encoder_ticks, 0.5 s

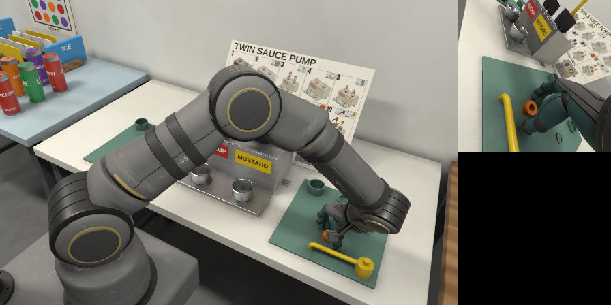R joints 37 50 -20 88 62 64 -129, 416 -281 13, 0 0 -100, 77 64 0, 48, tips 13 9 105, 20 70 106, 5 69 106. Torso joints 534. Base. Camera -136 -322 616, 70 38 -60, 49 -87 2
2466,2617,1820,3047,2749,2774,577,48,13,9,105,20,70,106,5,69,106,534,0,0,2048

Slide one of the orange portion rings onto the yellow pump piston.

2465,2616,1819,3049,2749,2771,576,34,13,14,105,20,63,106,5,63,105,534,0,0,2048
